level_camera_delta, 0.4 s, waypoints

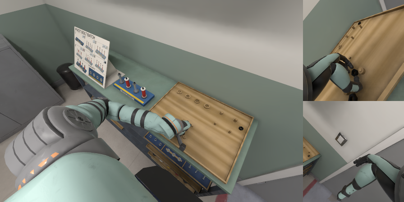R 506 75 -24, 0 100 0, 64 0 76, 81, tips 13 -10 103, 18 89 104, 3 90 105. L 120 576 261, 0 100 0, -77 0 -63, 15, tips 14 -20 90, 14 -59 91, 5 -36 62. Base. Head 40 47. Camera 582, -4 77 63, 100 6 0

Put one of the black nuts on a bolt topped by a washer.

R500500500 L500500500500500500493t501495500i500505500m500500500 B500500500
